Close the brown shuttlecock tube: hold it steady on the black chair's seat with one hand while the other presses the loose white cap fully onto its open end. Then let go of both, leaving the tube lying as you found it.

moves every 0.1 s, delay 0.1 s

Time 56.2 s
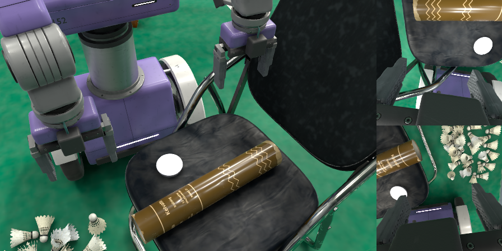C549 R454628333500600500408500461094e425522384 L528626389500600500408500461094e511508431

hold
R502503504499499499500 L498501497500502500500
R504508510497497497500 L495501493500506500500
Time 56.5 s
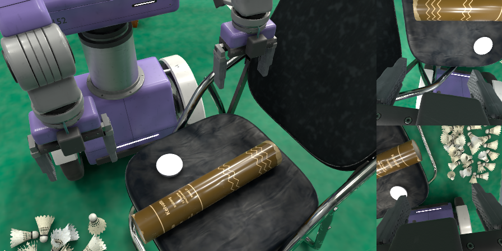C549 R454629334501600499408500461094e425522384 L528626388500600500407500462094e511509431

R508515517494494495500 L491502488500511500500
R511521524491492493500 L487504484500515500500
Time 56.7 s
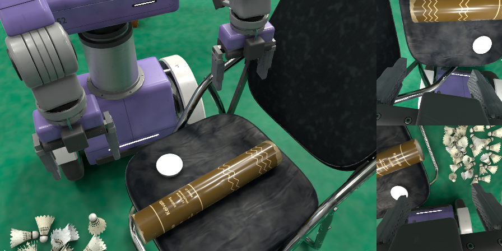C549 R456632337504600495410502457094e425520385 L526627386500600500405500469094e511509430

R513524528490491491500 L485505481500517500500
R513524529490490491500 L484504480500518500500
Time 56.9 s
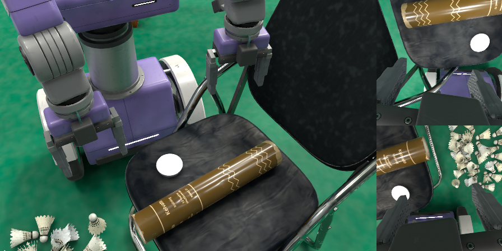C549 R459637343511599488413504451094e426519386 L523628382500600500402500482094e510511428

R513525530490490491500 L485504480500518500500
R514525530490490491500 L486505481500518500500
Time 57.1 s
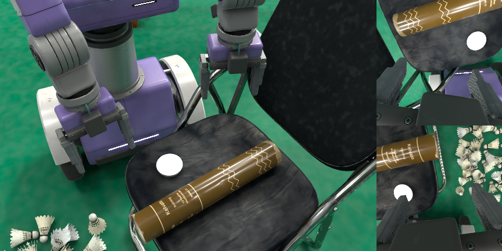C549 R461642350519597482417506444094e428519386 L519629377500600500400500495094e509513425

R514524529490491491500 L486507481500518500500
R513524529490491491500 L485508481500518500500
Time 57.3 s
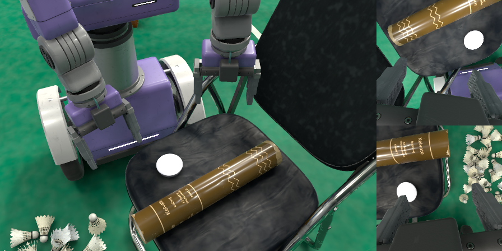C549 R464648356526594477422507438094e432522387 L516630373500600500400500509094e508516423

R514524530490490491500 L486510483500517500500
R514523530490490491500 L487511483499517500500
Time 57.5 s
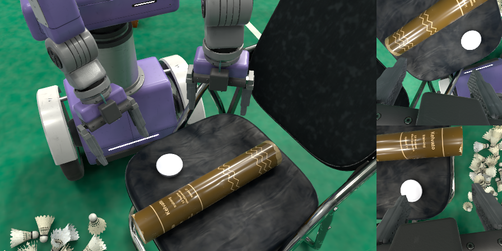C549 R467653363534590473427507432094e437526387 L513632369500600501402500522094e507519420

R514523530490491491500 L488514483499518500500
R513523530490491491500 L487517483500518500500
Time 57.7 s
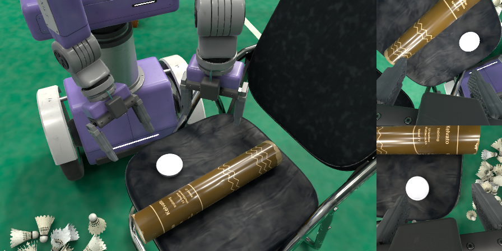C549 R470658369542585469433506426094e442533387 L511635366500600500406500535094e507522418

R513522526490490491500 L487520484500518500500
R512519521490490491500 L488523484500518500500
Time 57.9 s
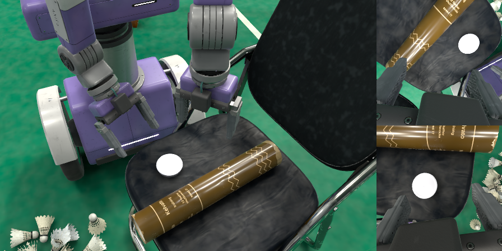C549 R473663375550580466439505421094e447541387 L508639362500600500412500547094e506527415

R514521515491492492500 L489526485500518500500
R517528511493494494500 L489529486500518500500
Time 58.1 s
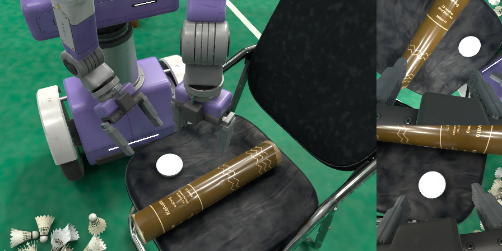C549 R475667379557574464444503417094e450550387 L505645359500600501419500559094e506533412

R518530504495495495500 L490530487499517500500
R517526497496496496500 L490530487499517500500
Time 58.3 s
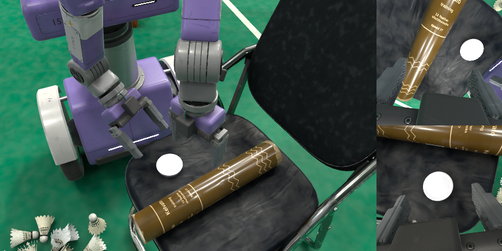C549 R479674380561571464447502415094e452559388 L503651356500600500427500569094e505540409

R513519494497497497500 L491527488500516500500
R509513496498498498500 L493523490500513500500
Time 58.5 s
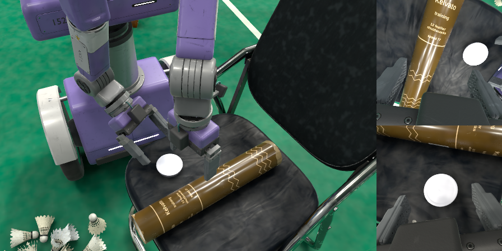C549 R482678379563568463449501414094e453564388 L501657353500600501436500577094e504547407

R505508497 L495516493499509500500
R503505498499499500500 L496511496499506500500
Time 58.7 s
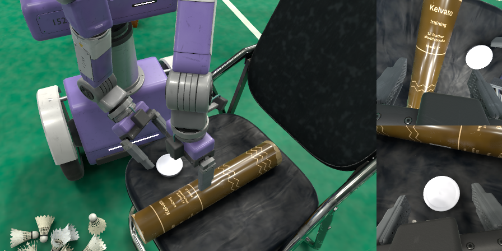C549 R484680378564567463450500413094e453567388 L500661352500600500442500582094e503551406

L498506497500504500500
hold
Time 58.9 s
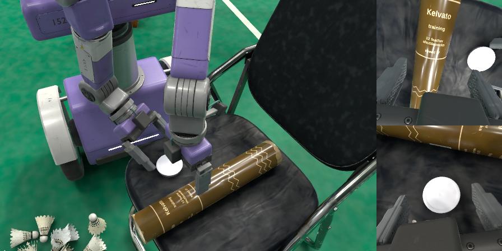C549 R484681378564567463451500413094e453567388 L500663351500600500445500584094e503553405

hold
hold
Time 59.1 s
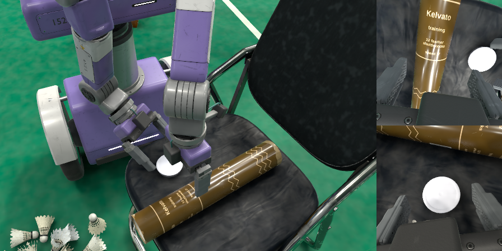C549 R484681378564567463451500413094e453567388 L500663351500600500445500584094e503553405

R501501499 L500500500
R504504497
R507507496
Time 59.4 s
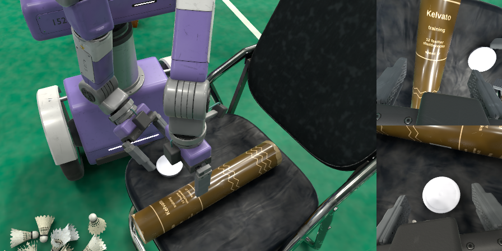C549 R484681377564567463451500413094e453568388 L500663351500600500445500584094e503553405

R508509495
R508509495
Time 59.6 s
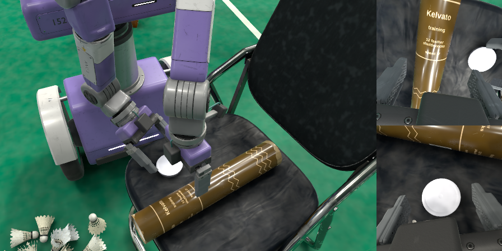C549 R486683376564567463451500413094e453569389 L500663351500600500445500584094e503553405

R507508496
R505506497
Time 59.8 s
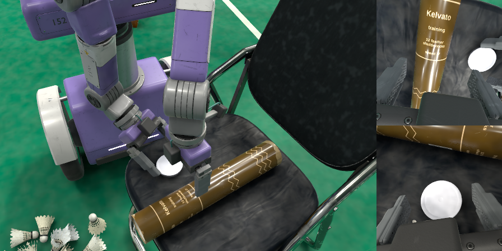C549 R488685375564567463451500413094e453571389 L500663351500600500445500584094e503553405

R503504498
R502502499
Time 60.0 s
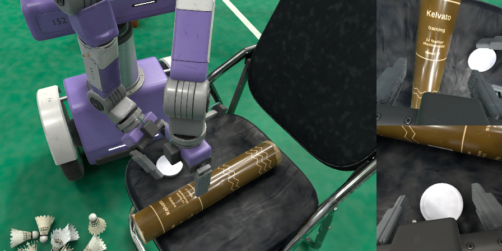C549 R489686375564567463451500413094e453572389 L500663351500600500445500584094e503553405

hold
R501500500
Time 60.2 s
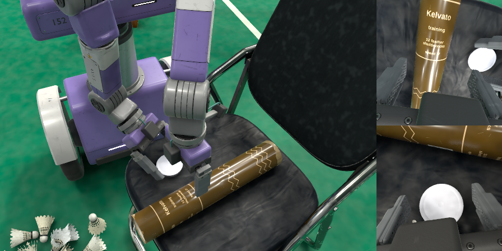C549 R489686375564567463451500413094e453572389 L500663351500600500445500584094e503553405

R501500500500500500460
R500500500500500499460
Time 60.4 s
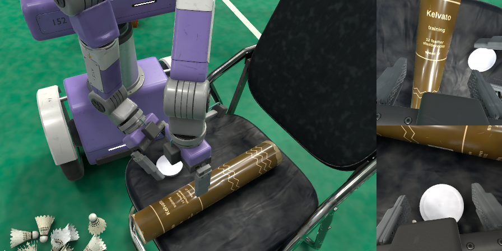C549 R489686375564567463451500413094e453572389 L500663351500600500445500584094e503553405

R500500500500500500460
R500500500500500500460
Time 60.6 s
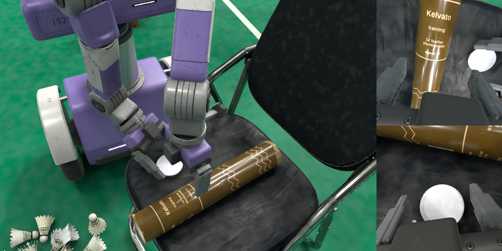C549 R489686375565567463451500413074e453572389 L500663351500600500445500584094e503553405

R500500500500500500460
R500501500500500500490
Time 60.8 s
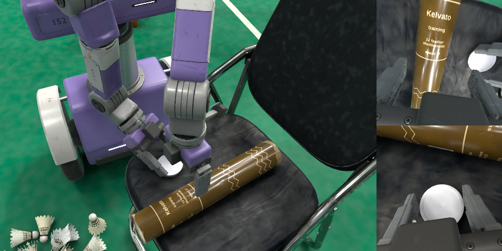C549 R489686375565567463451500413067e453572389 L500663351500600500445500584094e503553405

R500500499500500500490e503501503
R500500500500500500490
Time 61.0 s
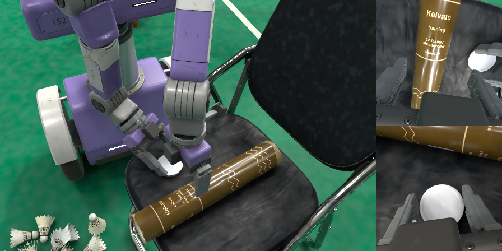C549 R489686375565567463451500413067e454572390 L500663351500600500445500584094e503553405

R500500500
hold
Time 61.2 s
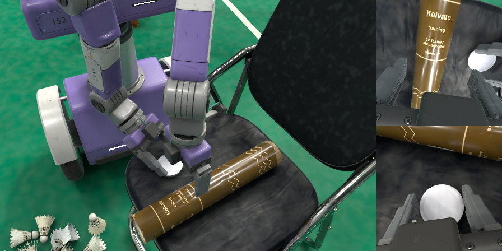C549 R489686375565567463451500413067e454572390 L500663351500600500445500584094e503553405

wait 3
R497490502502501499500
R492480502504503498500
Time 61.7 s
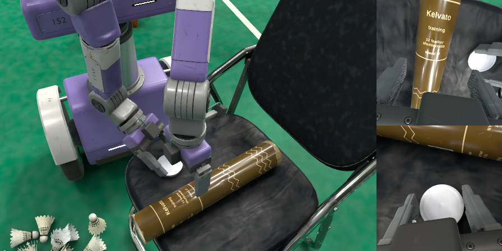C549 R489685375565567464450501413067e454571389 L500663351500600500445500584094e503553405

R486474497507504497500
R481474492510505496500
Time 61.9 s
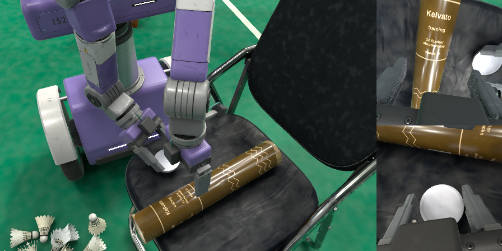C549 R486679375565567465447506415067e451565386 L500663351500600500445500584094e503553405

R482483489512507494500
R486493488513508493500
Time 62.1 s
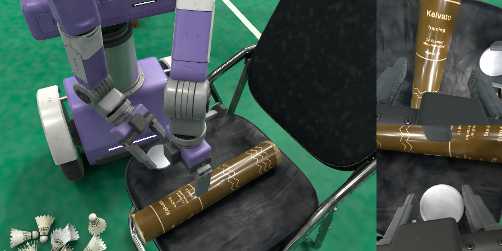C549 R482675372566568468444516419067e445561382 L500663351500600500445500584094e503553405

R487499485514508493500
R485499481515508493500
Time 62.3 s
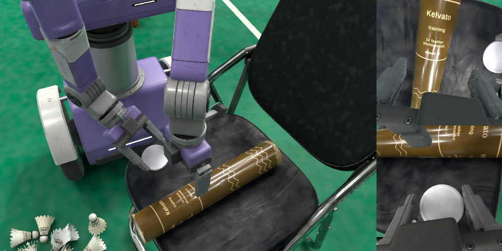C549 R479674369567568470440527425067e438560378 L500663351500600500445500584094e503553405

R483500480515508493500
R483500479514508494500
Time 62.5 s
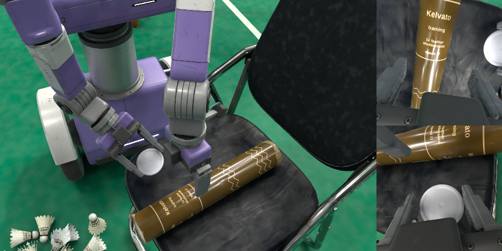C549 R476674365569567474437538432067e430560374 L500663351500600500445500584094e503553405

R483500478514508494500
R483500478514508493500e464503490
